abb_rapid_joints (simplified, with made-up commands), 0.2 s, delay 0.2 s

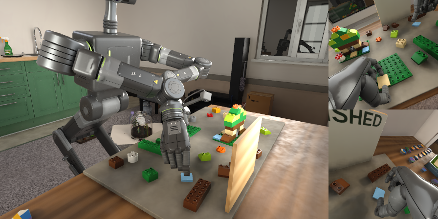R joints 105 35 -115 88 55 -74 125, 632 -250 783, 18 12 -98, 55 -84 0, 27, tips 16 18 107, 16 76 108, 6 44 74, -10 40 66, -21 39 60. L joints 82 30 -96 124 31 -77 108, 428 -6 762, -1 -30 -95, -100 -1 2, 16, tips 17 -24 107, 19 -66 110, 6 -45 62, -10 -43 56, -22 -42 51. Torso joints 189. Base. Camera 880 -691 1117, -57 76 -31, 80 60 1
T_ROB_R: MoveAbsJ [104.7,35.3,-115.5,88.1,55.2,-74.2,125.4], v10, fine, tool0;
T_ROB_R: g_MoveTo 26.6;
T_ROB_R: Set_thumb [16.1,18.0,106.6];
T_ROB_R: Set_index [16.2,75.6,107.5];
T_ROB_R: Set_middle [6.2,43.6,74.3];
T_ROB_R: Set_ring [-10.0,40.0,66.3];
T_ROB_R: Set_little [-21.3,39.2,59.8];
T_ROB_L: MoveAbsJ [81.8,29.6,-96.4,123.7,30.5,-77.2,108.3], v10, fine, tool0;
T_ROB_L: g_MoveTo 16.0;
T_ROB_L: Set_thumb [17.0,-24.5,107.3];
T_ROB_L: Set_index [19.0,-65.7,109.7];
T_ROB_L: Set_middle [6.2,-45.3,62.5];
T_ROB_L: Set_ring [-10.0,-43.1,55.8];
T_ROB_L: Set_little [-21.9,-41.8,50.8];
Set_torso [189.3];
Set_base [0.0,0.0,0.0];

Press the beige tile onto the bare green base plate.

T_ROB_R: MoveAbsJ [101.8,34.4,-115.7,86.7,53.1,-72.8,126.9], v80, fine, tool0;
T_ROB_R: g_MoveTo 26.8;
T_ROB_R: Set_thumb [15.8,17.1,106.7];
T_ROB_R: Set_index [15.5,75.6,108.0];
T_ROB_R: Set_middle [6.2,43.6,74.4];
T_ROB_R: Set_ring [-10.1,39.8,66.5];
T_ROB_R: Set_little [-21.0,39.2,60.0];
T_ROB_L: MoveAbsJ [80.9,28.4,-95.6,124.2,29.4,-81.6,112.2], v30, fine, tool0;
T_ROB_L: g_MoveTo 1.3;
T_ROB_L: Set_thumb [16.5,-30.9,103.6];
T_ROB_L: Set_index [19.4,-52.1,102.2];
T_ROB_L: Set_middle [6.3,-44.5,63.0];
T_ROB_L: Set_ring [-10.1,-43.3,55.7];
T_ROB_L: Set_little [-21.6,-41.8,50.7];
Set_base [0.0,-0.1,0.0];
